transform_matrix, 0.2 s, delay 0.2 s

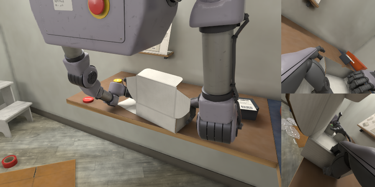R 412 -121 848, 2 8 -100, 26 96 9, 32, tips 15 34 124, 24 81 127, 5 81 127, -14 87 121, -37 88 109. L 490 75 880, -18 -95 -24, -98 17 7, 96, tips 10 37 106, 29 -132 104, 5 -103 125, -19 -133 102, -45 -125 81. Base. Camera -383 -290 1350, 81 42 -42, 46 -89 2
right matrix: -0.965 0.260 0.023 0.412 0.261 0.962 0.084 -0.121 0.000 0.087 -0.996 0.848; gripper: 0.032; thumb: 0.015 0.034 0.124; index: 0.024 0.081 0.127; middle: 0.005 0.081 0.127; ring: -0.014 0.087 0.121; little: -0.037 0.088 0.109
left matrix: 0.024 -0.983 -0.180 0.490 -0.249 0.169 -0.954 0.075 0.968 0.068 -0.241 0.880; gripper: 0.096; thumb: 0.010 0.037 0.106; index: 0.029 -0.132 0.104; middle: 0.005 -0.103 0.125; ring: -0.019 -0.133 0.102; little: -0.045 -0.125 0.081
base: 0.000 0.000 0.000

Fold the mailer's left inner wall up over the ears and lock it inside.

right matrix: -0.965 0.261 0.007 0.412 0.261 0.965 0.036 -0.122 0.002 0.037 -0.999 0.845; gripper: 0.037; thumb: 0.018 0.042 0.121; index: 0.025 0.094 0.123; middle: 0.005 0.094 0.123; ring: -0.014 0.087 0.122; little: -0.037 0.087 0.109
left matrix: 0.025 -0.983 -0.180 0.490 -0.249 0.169 -0.954 0.074 0.968 0.069 -0.240 0.880; index: 0.029 -0.132 0.105; little: -0.045 -0.125 0.082
